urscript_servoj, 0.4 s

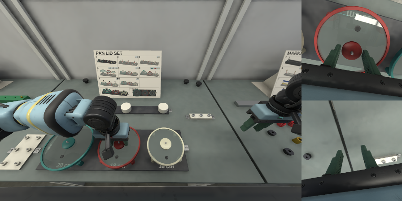R joints 107 83 -80 122 -89 94 -140, 382 -406 126, 0 0 -100, 1 100 0, 44. L joints 102 40 -87 131 81 -93 91, 349 135 65, 0 0 -100, 1 100 0, 52. Torso joints 433. Base. Head 0 46. Camera 180 0 495, 70 0 -72, 0 -100 0
servoj([1.8706, 1.4421, -1.3959, 2.1358, -1.5482, 1.6348, -2.4395]) # right
rq_move(152) # right
servoj([1.7777, 0.6953, -1.5132, 2.2918, 1.4062, -1.6184, 1.5811]) # left
rq_move(133) # left
set_torso([0.433])
set_base([0.000, 0.000, 0.0000])
set_head([-0.0014, 0.8018])

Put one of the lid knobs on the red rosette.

servoj([1.7964, 0.6943, -1.4941, 2.2974, 1.4376, -1.6333, 1.5865]) # left
rq_move(123) # left
set_base([0.000, 0.000, -0.0001])
